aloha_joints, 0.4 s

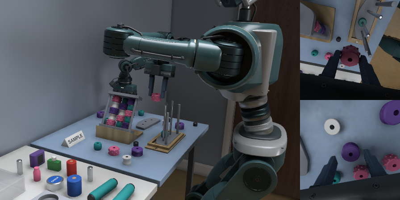R joints 82 29 -104 64 -88 71 -50, 569 -211 51, 0 1 -100, 100 -7 -1, 56. L joints 95 14 -91 116 -86 97 7, 321 19 209, 4 14 -99, -100 8 -2, 40. Torso joints 382. Base. Camera -58 1092 510, 34 -90 -28, -93 -36 4
[1.658, 0.252, -1.590, 2.028, -1.501, 1.685, 0.120, 0.36, 1.436, 0.507, -1.808, 1.123, -1.540, 1.247, -0.872, 0.51, 0.382, 0.000, 0.000, 0.000]

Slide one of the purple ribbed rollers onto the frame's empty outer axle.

[1.674, 0.229, -1.599, 2.106, -1.476, 1.663, 0.218, 0.25, 1.402, 0.490, -1.812, 1.086, -1.547, 1.218, -0.887, 0.51, 0.380, 0.000, 0.000, 0.000]
